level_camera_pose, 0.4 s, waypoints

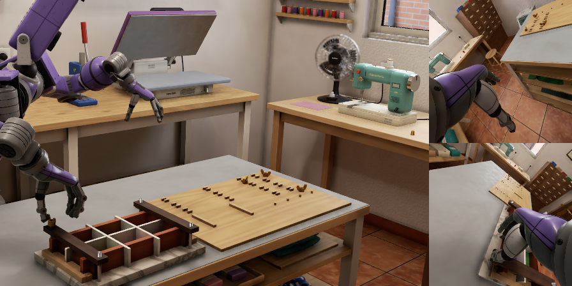R -337 555 1327, 0 100 -1, 75 1 66, 48, tips 14 14 124, 21 77 126, 4 77 125, -12 78 122. L -236 533 2189, 0 100 0, -100 0 -7, 96, tips 15 12 123, 21 -106 124, 4 -106 125, -13 -107 122. Base. Camera 654, 1 27 96, 100 -4 0
R416639582500600499575501566048t500500500i500500500m500500500r500500500 L441633797500600500400500493096t500500500i500500500m500500500r500500500 B500500500

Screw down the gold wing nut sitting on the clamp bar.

R422639583500600500575500566034t502504500r500499500
